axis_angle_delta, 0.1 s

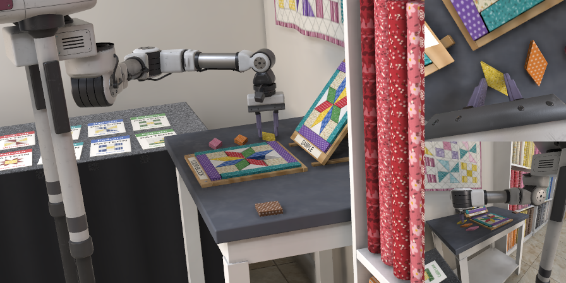R 767 70 21, 0 0 -100, -91 41 0, 38. Base. Camera -121 -1822 619, 33 90 -28, 92 -37 -9

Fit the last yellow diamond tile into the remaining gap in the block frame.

position: 0.0 0.0 0.9; gripper: 3.4
base: 0.0 0.0 0.0
